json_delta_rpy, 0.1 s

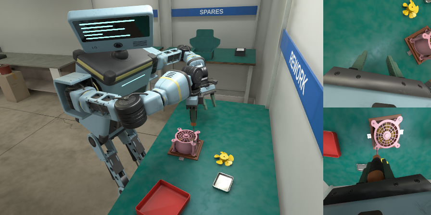R 473 30 232, 7 1 -100, -36 93 -2, 29. L 418 340 126, 43 -22 -87, -46 -89 0, 55. Base. Camera 853 -707 751, -53 69 -49, 81 58 -6

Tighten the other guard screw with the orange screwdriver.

{"right": {"position": {"x": 0.1, "y": -0.2, "z": -3.9}, "rotation": {"roll": 0.1, "pitch": 0.0, "yaw": 0.4}, "grip": 0.00}}
